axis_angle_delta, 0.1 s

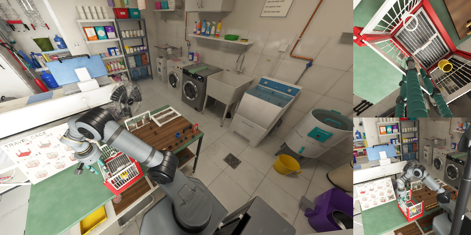R 546 266 139, 0 0 -100, 6 -100 0, 48. Base. Camera 6 117 848, 59 -47 -66, -62 -78 0

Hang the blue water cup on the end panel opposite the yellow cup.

position: 0.0 0.0 1.8
base: 0.0 0.0 0.0
